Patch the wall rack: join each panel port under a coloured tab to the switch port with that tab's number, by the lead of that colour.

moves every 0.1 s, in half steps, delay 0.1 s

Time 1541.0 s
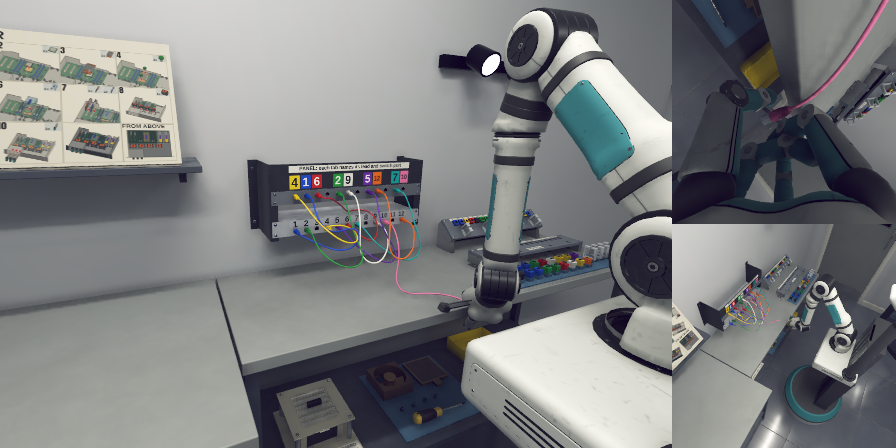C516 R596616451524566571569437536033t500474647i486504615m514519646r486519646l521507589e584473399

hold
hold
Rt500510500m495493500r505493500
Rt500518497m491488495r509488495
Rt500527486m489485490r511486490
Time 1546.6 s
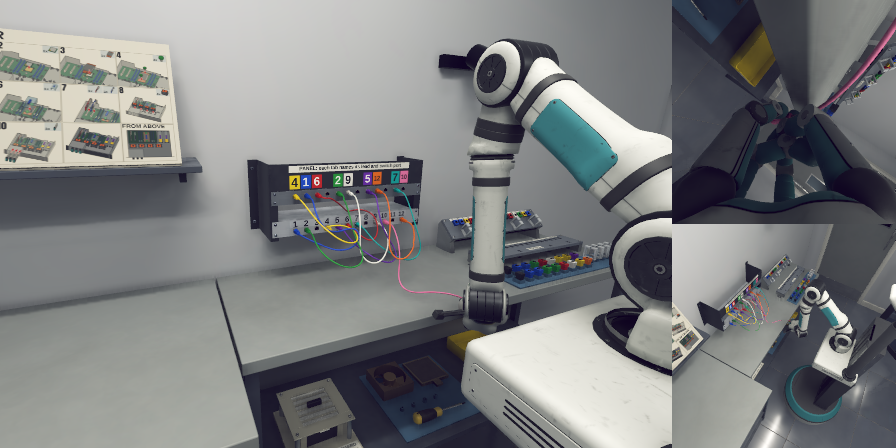C516 R596618451534555576571432518006t500495646i486504615m505511648r492514651l521507589e575482404

Rt500517488
Rm493485491r507484491
hold
hold
hold
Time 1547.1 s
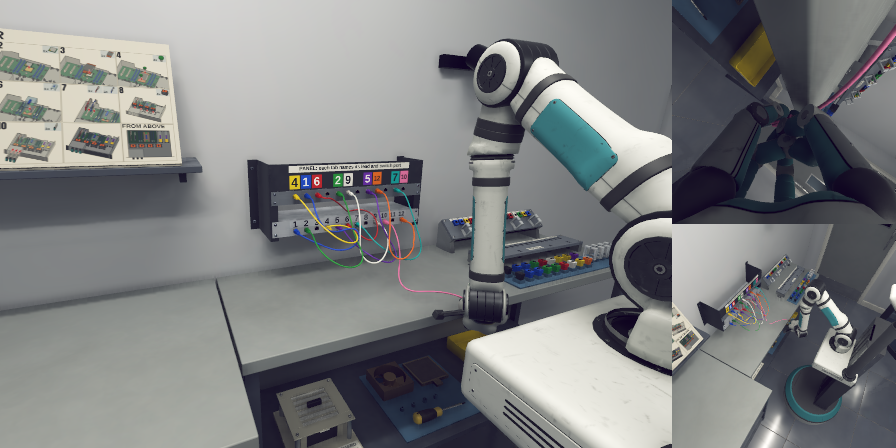C516 R596618451534555576571432518005t500496645i486504615m505511648r492514651l521507589e575482404

hold
hold
Rt500487504m504505501r498503501
Rt500488503r496505501
Rt500488503m505505501r495505501
Rt500488502m504505500r495505500
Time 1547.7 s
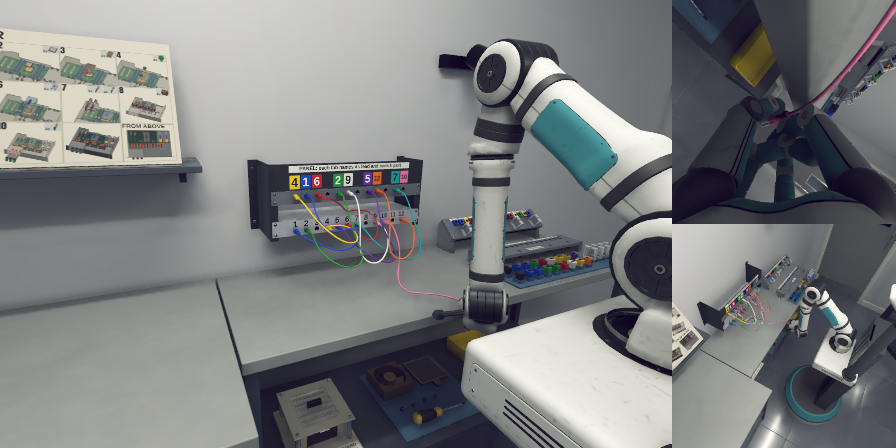C516 R596618451534555576571432518016t500486648i486504615m508513649r490517651l521507589e575482404

Rt500488501m505505500r495505500
Rt500488501m505505500r495505500
Rt500492500m504505500r497503499
Rt500498499m502502499
Rt500502497m501500498r500500498
